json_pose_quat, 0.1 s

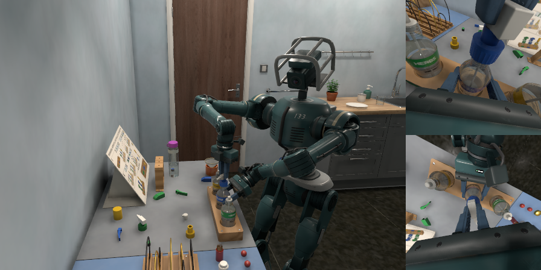R 439 -56 193, 0 0 -100, -13 99 0, 15. L 443 -57 77, 84 -25 -48, -28 -96 0, 56. Base. Camera 1177 764 753, -57 -75 -33, -80 61 1
{"right": {"position": [0.439, -0.056, 0.193], "rotation": [0.002, -0.063, 0.998, 0.001], "gripper": 0.015}, "left": {"position": [0.443, -0.057, 0.077], "rotation": [0.073, 0.851, -0.122, 0.506], "gripper": 0.056}, "base": [0.000, 0.000, 0.000]}

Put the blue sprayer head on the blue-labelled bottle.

{"right": {"position": [0.439, -0.056, 0.186], "gripper": 0.000}, "left": {"position": [0.444, -0.057, 0.076], "rotation": [0.074, 0.850, -0.122, 0.506], "gripper": 0.047}}
